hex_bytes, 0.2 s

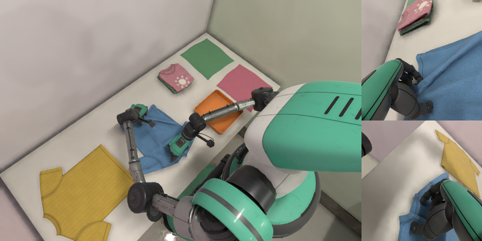R 83 976 324, 0 100 1, -71 1 -70, 27, tips 15 17 124, 15 75 125, 7 44 70, -10 40 63, -22 39 57. L -100 976 508, 0 100 0, -28 0 -96, 25, tips 16 -18 124, 16 -73 125, 6 -44 68, -10 -41 60, -21 -40 54. Base. Camera 992, 9 88 46, 100 -10 0

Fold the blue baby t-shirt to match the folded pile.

8068048007FD7FD7DDB9080080080080080080080080080080080080C8008008007C47EA802800800800BBD80080080080080080080080080E8018028197FE80180D800800800
